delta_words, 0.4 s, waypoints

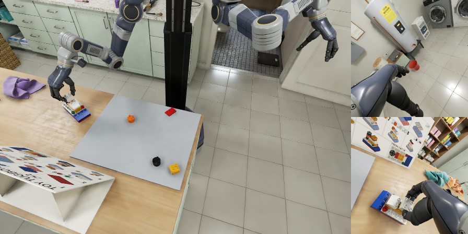R -470 606 630, 0 100 0, -65 1 -76, 26, tips 15 25 124, 24 66 125, 6 67 125, -10 44 56, -22 42 51. L 604 441 747, 0 100 0, -76 1 65, 96, tips 15 12 123, 21 -106 124, 4 -106 125, -13 -107 122, -28 -104 102. Base. Camera 702, 2 76 65, 100 -2 0

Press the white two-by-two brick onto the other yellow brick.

R right 1 down 14 near 1 tipaway 0 close 14t502524493i499488496m500489496r500500500l500500500 L right 1 down 1 B500500500
